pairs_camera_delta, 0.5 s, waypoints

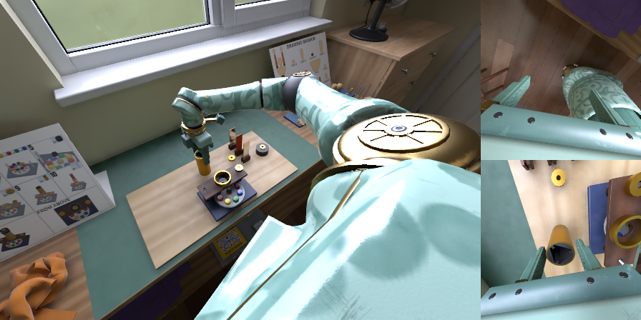R -138 -14 674, 0 65 76, 65 57 -49, 55. L -308 589 356, 0 65 76, 61 -60 52, 110. Base. Head -52 49. Camera 1326, 0 -65 -76

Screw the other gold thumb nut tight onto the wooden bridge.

R: position x=+6 y=-26 z=-26 rotation rx=+0.6 ry=+0.4 rz=-0.3 grip=-6 | L: position x=+0 y=+0 z=+0 | base forward=+0 left=+0 turn_left=+0.0
